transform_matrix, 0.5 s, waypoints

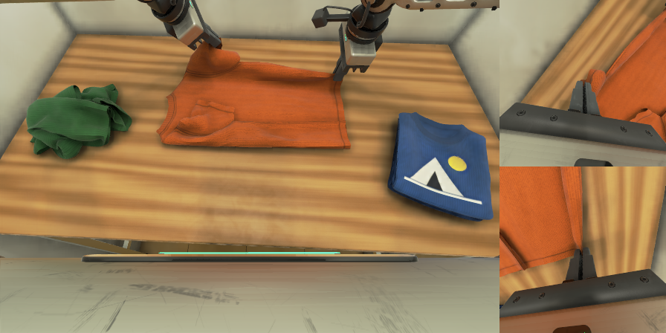R 557 -217 849, 18 0 -98, 98 -4 18, 4. L 618 85 898, 42 -44 -79, -89 -38 -26, 3. Base. Head 0 63. Camera 103 0 1244, 45 0 -89, 0 -100 0
right matrix: 0.036 0.983 0.178 0.557 0.999 -0.036 -0.004 -0.217 0.002 0.178 -0.984 0.849; gripper: 0.004
left matrix: 0.182 -0.889 0.421 0.618 -0.812 -0.377 -0.444 0.085 0.554 -0.261 -0.791 0.898; gripper: 0.003
base: 0.000 0.000 0.000
head: 0.000 1.101

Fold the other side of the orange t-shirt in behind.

right matrix: 0.037 0.966 0.257 0.537 0.999 -0.035 -0.012 -0.216 -0.003 0.257 -0.966 0.856; gripper: 0.001
left matrix: -0.092 -0.930 0.355 0.561 -0.886 -0.086 -0.455 0.089 0.454 -0.357 -0.816 0.913; gripper: 0.001
